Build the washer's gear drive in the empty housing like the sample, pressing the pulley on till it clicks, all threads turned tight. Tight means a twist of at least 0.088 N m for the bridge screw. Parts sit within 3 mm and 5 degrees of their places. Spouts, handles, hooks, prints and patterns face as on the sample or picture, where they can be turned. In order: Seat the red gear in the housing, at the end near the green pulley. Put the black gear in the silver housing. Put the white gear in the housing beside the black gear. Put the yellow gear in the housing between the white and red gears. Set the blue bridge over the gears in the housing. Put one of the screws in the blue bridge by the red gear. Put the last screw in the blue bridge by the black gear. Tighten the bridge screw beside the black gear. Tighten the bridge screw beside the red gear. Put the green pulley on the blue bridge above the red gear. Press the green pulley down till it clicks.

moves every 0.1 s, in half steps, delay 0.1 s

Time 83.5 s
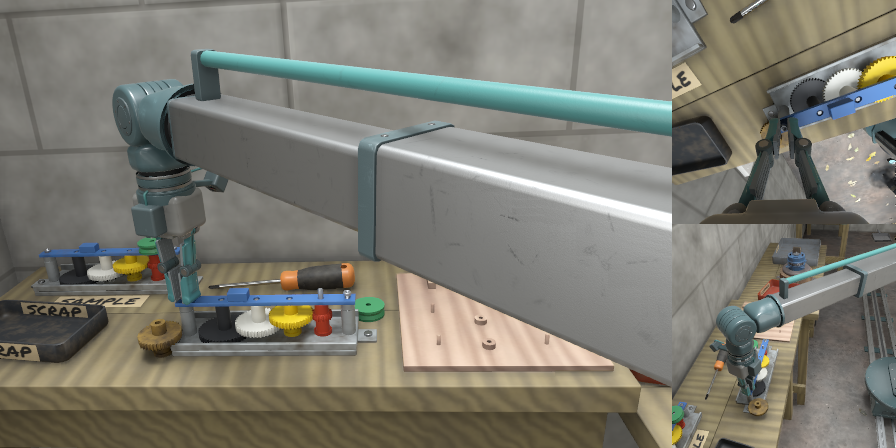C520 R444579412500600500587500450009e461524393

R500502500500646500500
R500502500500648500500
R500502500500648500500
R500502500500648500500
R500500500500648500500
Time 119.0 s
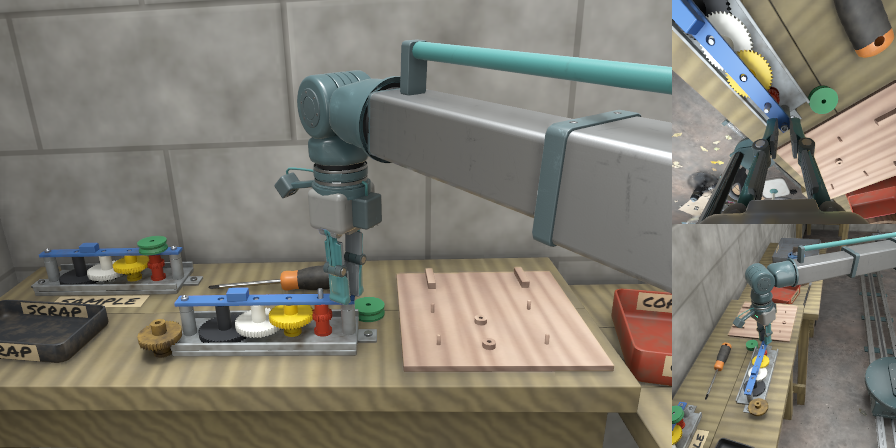C520 R497579408500600500555500583015e510524387

R500500500500354500500
R500500500500354500500
R500500500500354500500
R500500500500354500500
R500500500500352500500
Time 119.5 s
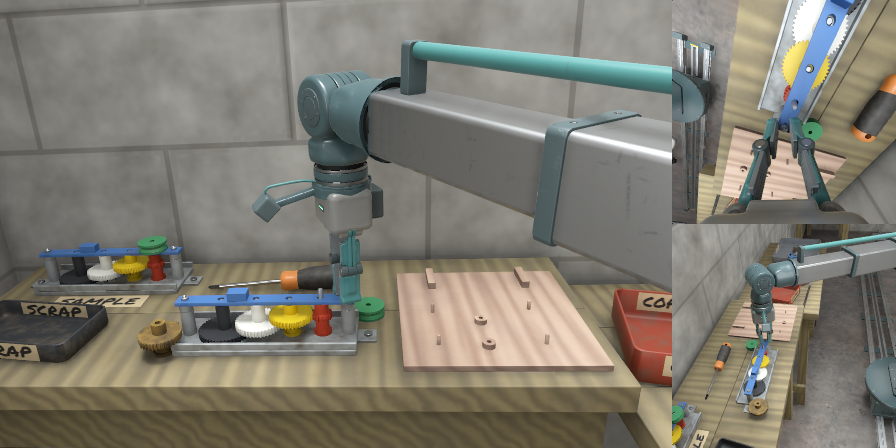C520 R497579408500600500458500591015e510524387

R500500500500352500500
R500498500500354500500
R500498500500354500500
R500500500500354500500
R500500500500354500500
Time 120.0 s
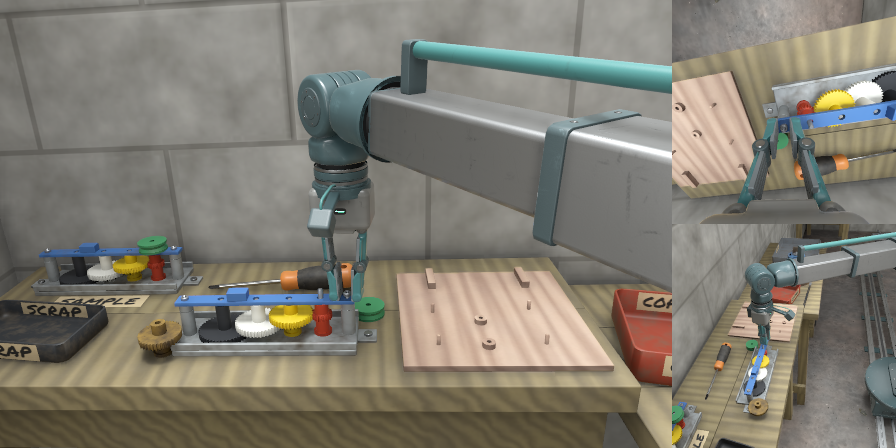C520 R497579408500600500400500509015e510524387

R500500500500354500500
R500500500500354500500
R500500500500352500500
R500500500500352500500
R500500500500354500500
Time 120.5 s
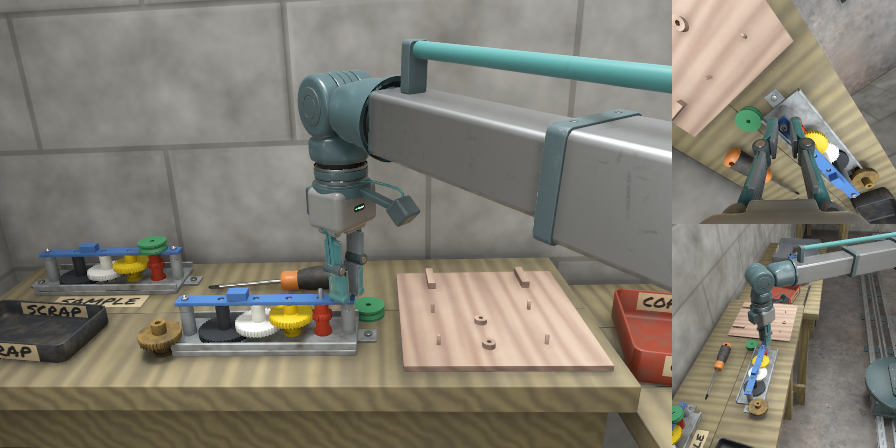C520 R497579408500600500442500419015e510524387

R500500500500354500500
R500500500502354501500
R500500500502354501500
R500500500500354500500
R500500500500354500500
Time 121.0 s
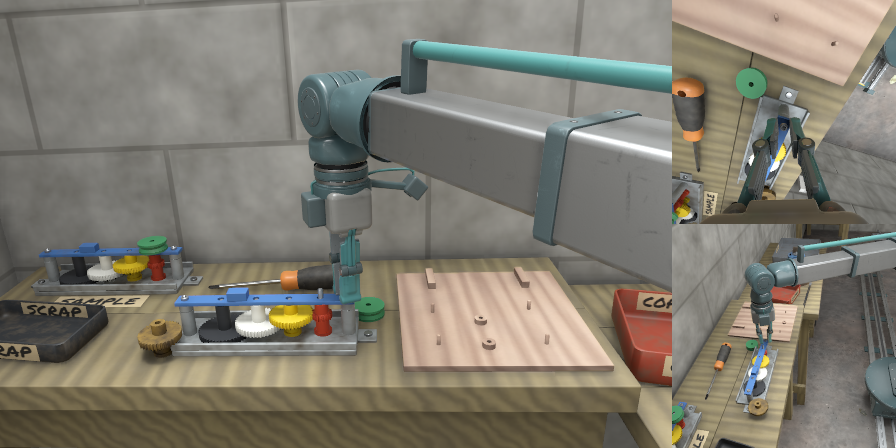C520 R497579408500600500541500409015e511524387

R500500500500352500500
R500500500500352500500
R500498500500354500500
R500498500500362500500
R500500500500400500500
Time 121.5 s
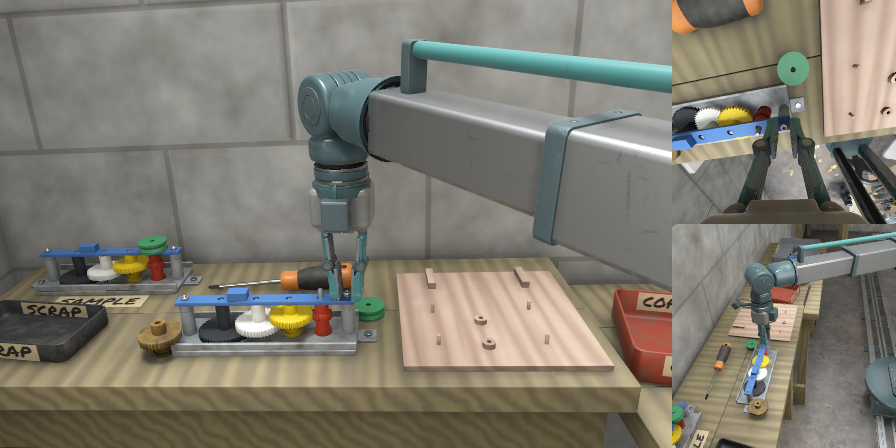C520 R497579408500600500599500490015e510524387

R500500500500444500500
hold
hold
hold
hold
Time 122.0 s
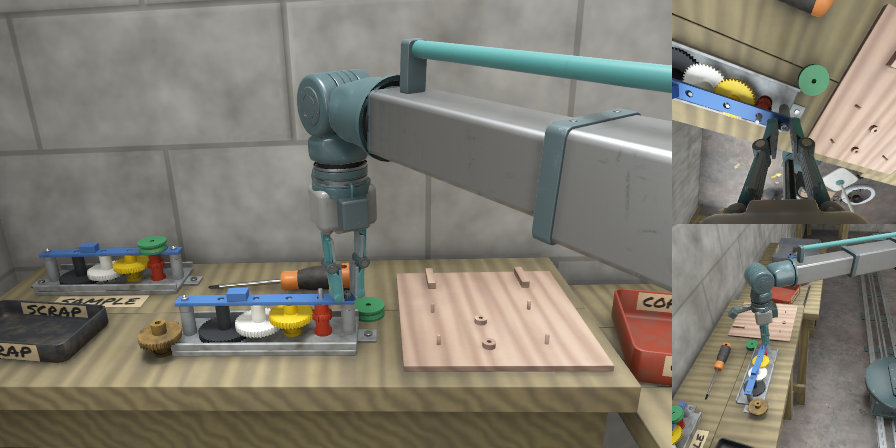C520 R497579408500600500594500533015e510524387

R500500500500504500492
R500500500500514500500
R500500500500552500500
R500500500500594500500
R500500500500626500500
R500500500500640500500
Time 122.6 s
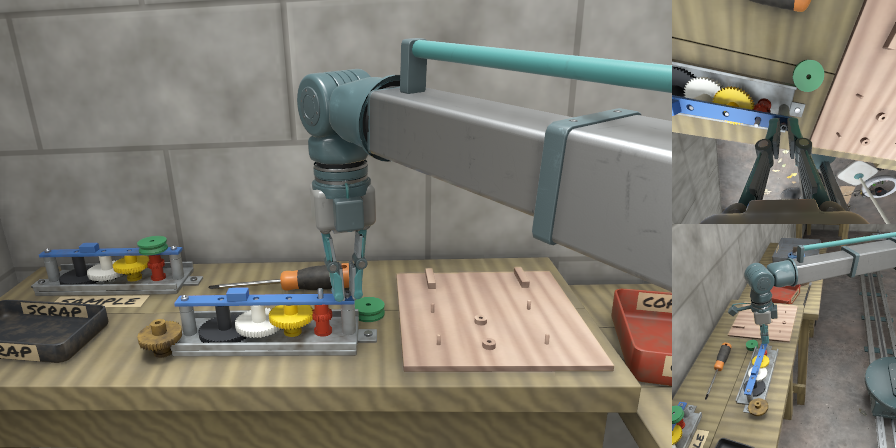C520 R497579408500600500599500510010e510524387

R500500500500644500497
R500500500500646500500
R500500500500646500500
R500500500500646500500
R500500500500646500500
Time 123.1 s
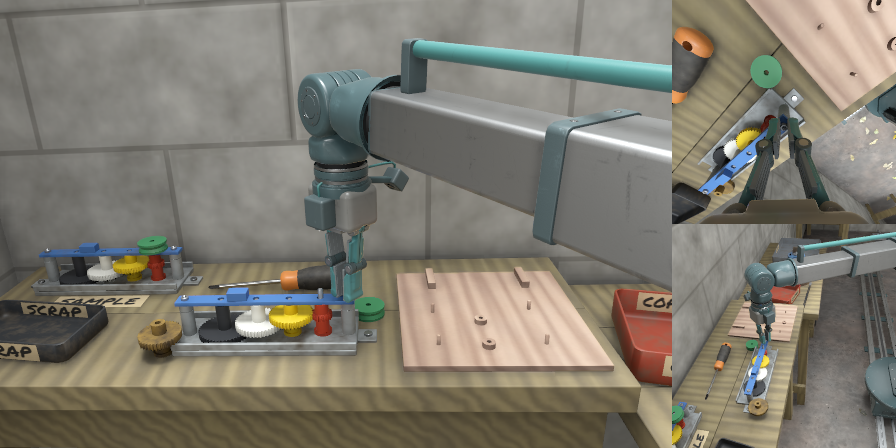C520 R497579408500600500561500421009e510524387

R500500500500646500500
R500500500500646500500
R500500500500646500500
R500500500500646500500
R500500500500646500500
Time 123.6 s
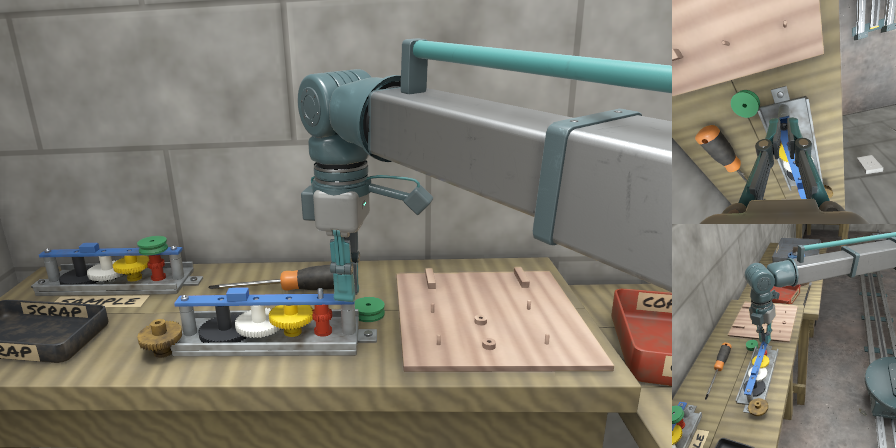C520 R497579408500600500463500407009e510524387

R500500500500648500500
R500500500497648501500
R500502500499646502500
R500502500499646502500
R500502500500646500500
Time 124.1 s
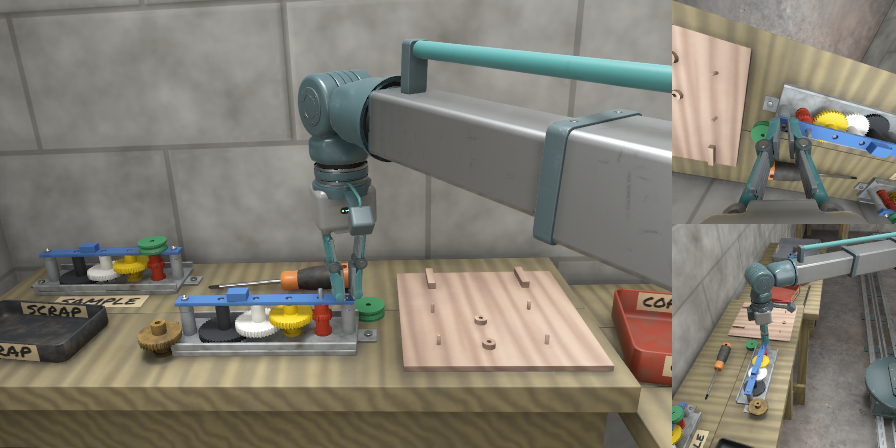C520 R497579408500600500401500485009e511524387

R500502500498646499500
R500502500498646499500
R500502500500646500500
R500502500500646500500
R500502500500648500500
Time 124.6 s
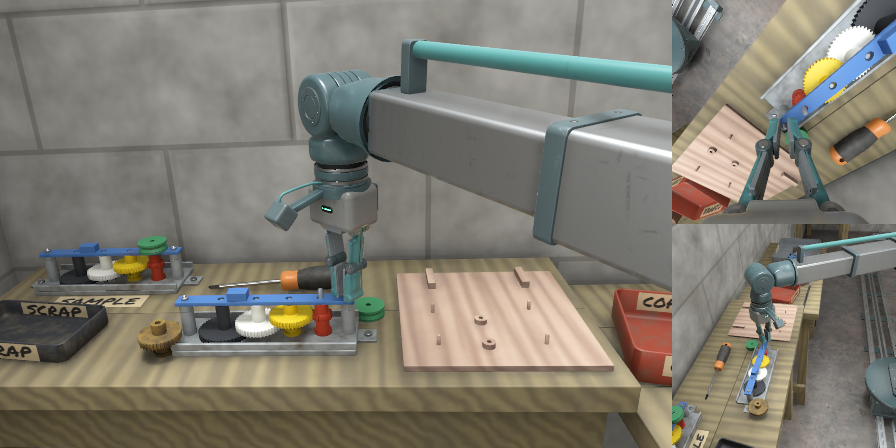C520 R497579408500600500437500578009e510524387

R500502500500648500500
R500502500500646500500
R500502500500646500500
R500502500500638500500
R500502500500600500500
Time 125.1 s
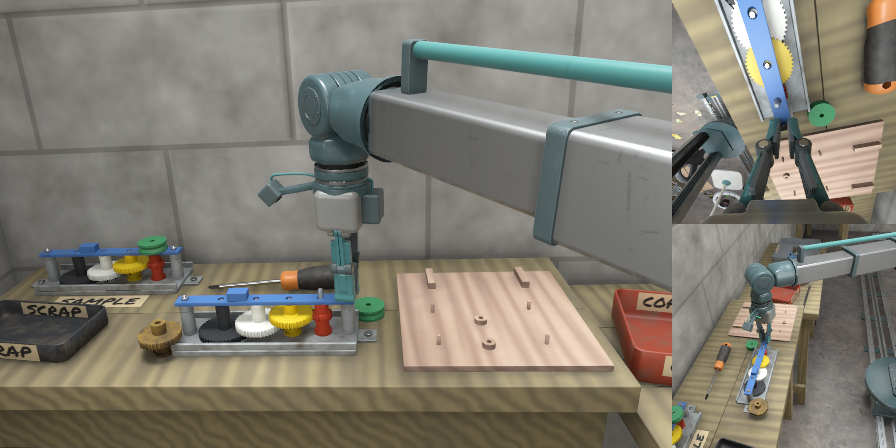C520 R497579408500600500536500593009e510524387

R500502500500556500500
hold
hold
hold
hold
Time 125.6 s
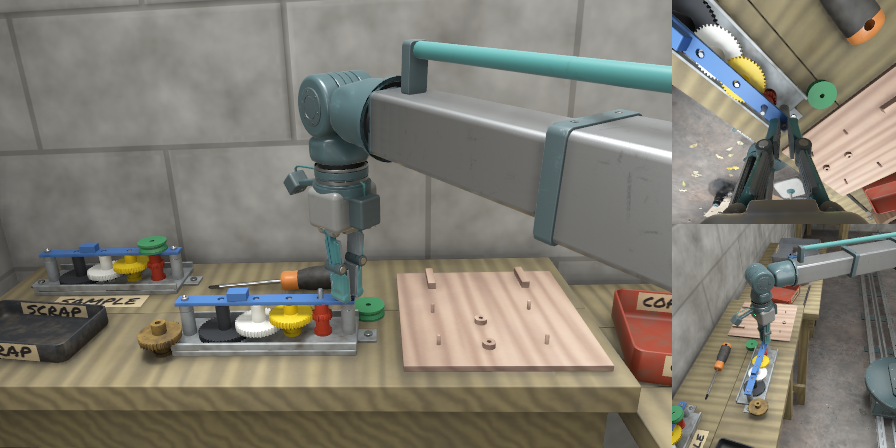C520 R497579408500600500573500569009e510524387

R500502500500496500505
R500502500500486500500
R500502500500448500500
R500500500500404500500
R499500502500372500500
R499500502500360500500
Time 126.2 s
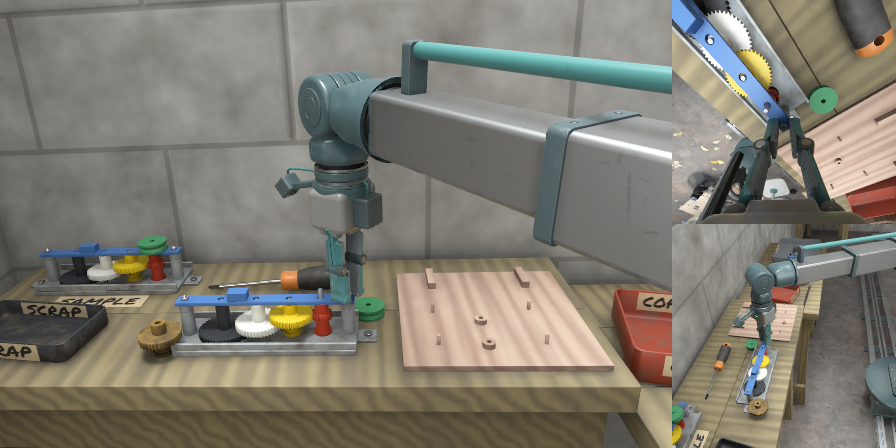C520 R497579408500600500555500584014e511524387

R500500500500356500500
R500500500500354500500
R500500500500354500500
R500500500500354500500
R500500500500354500500
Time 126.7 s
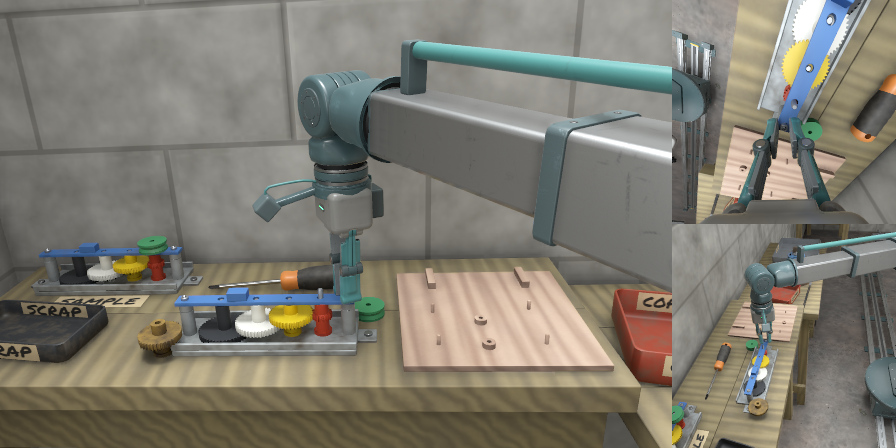C520 R497579408500600500458500591014e510524387

R500500500500352500500
R500498500500352500500
R500498500500354500500
R500500500500354500500
R500500500500354500500
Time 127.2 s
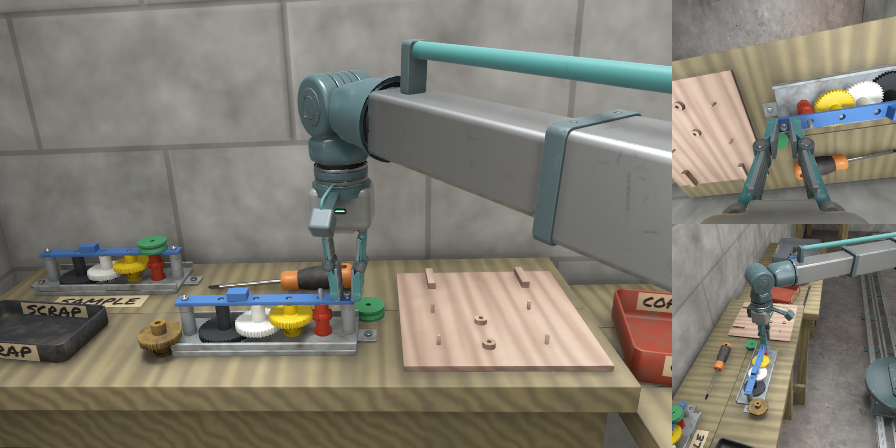C520 R497579408500600500400500499014e510524387

R500500500500354500500
R500500500500354500500
R500500500500354500500
R500500500500354500500
R500500500500354500500
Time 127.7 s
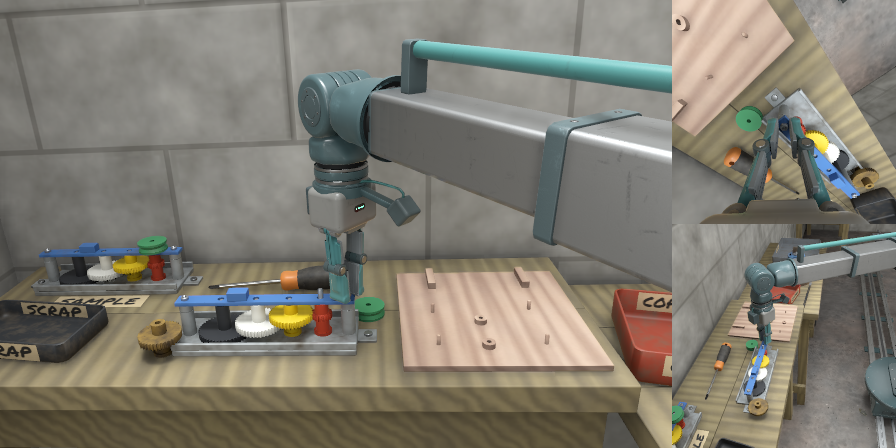C520 R497579408500600500442500419014e510524387

R500500500500354500500
R500500500500352500500
R500500500500352500500
R500500500500354500500
R500500500500354500500
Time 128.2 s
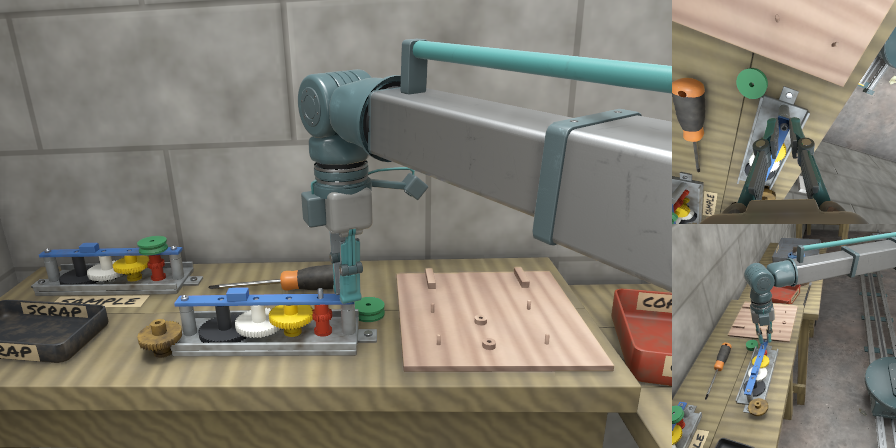C520 R497579408500600500541500409014e510524388

R500500500500354500500
R500500500502354501500
R500500500502354501500
R500498500500362500500
R500498500500400500500
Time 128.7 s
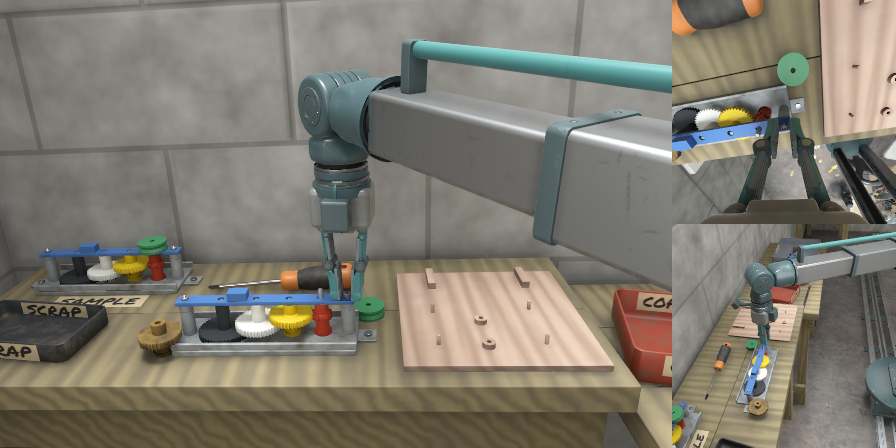C520 R497579408500600500599500489014e511524387

R500500500500444500500
hold
hold
hold
hold
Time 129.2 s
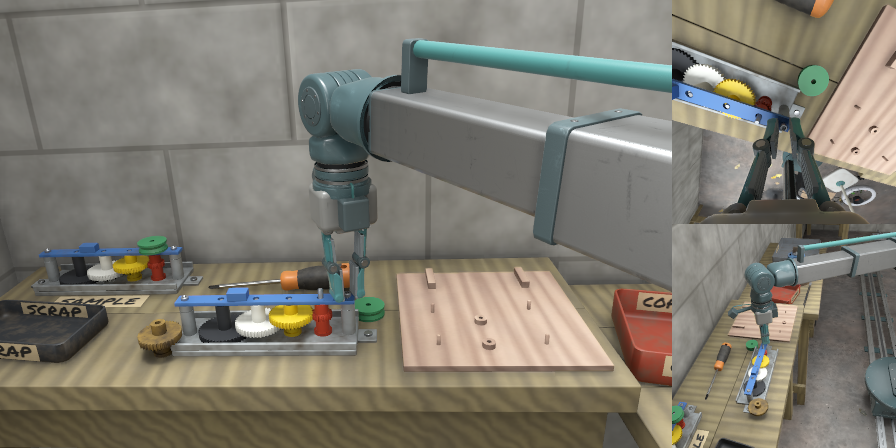C520 R497579408500600500594500533014e511524387

R500500500500502500493
R498500499500512500500
R498500499500552500500
R498500499500594500500
R500500500500626500500
R500500500500640500500
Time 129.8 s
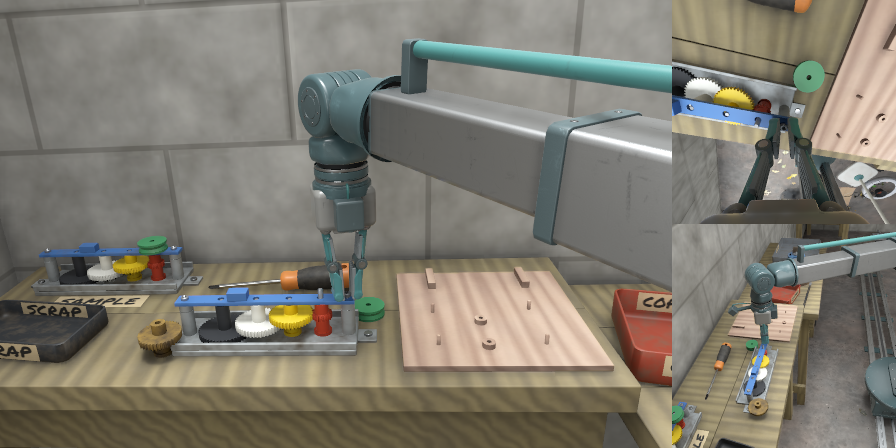C520 R497579408500600500599500510010e510524387

R500500500499646502497
R500500500499646502500
R498500499499646502500
R498500499498646499500
R498500499498646499500
